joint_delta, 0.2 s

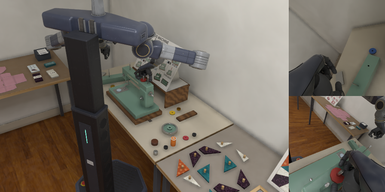R joints 59 74 -113 109 102 -53 -46, 306 -101 1002, -20 0 -98, 0 100 0, 30, tips 16 16 107, 16 78 107, 6 43 73, -10 41 63, -22 40 56. L joints 70 61 -101 101 27 -67 64, 501 302 991, 0 0 -100, -94 -34 0, 12, tips 17 -28 106, 18 -66 108, 6 -44 74, -10 -40 66, -22 -39 59. Torso joints 730. Base. Camera -1010 -775 1879, 74 37 -56, 46 -89 1

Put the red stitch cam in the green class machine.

R503498498498501500495502t500497500i500500500m500500500r500500502l500500502 L499500500500500499500499t500500500i500500500m500500500r500500500l500500500 B500500500
